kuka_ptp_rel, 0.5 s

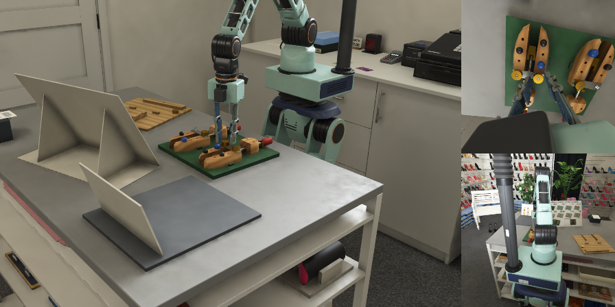R joints -15 39 3 96 -3 45 -4, 530 155 75, -1 -1 -100, 40 -92 0, 34. Torso joints 429. Base. Camera 1462 1218 638, -61 -68 -40, -75 66 1

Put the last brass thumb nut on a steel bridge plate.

PTP_REL {A1 4.13, A2 -6.33, A3 -0.41, A4 3.70, A5 0.97, A6 2.97, A7 -2.55}
GRIP(37.9)
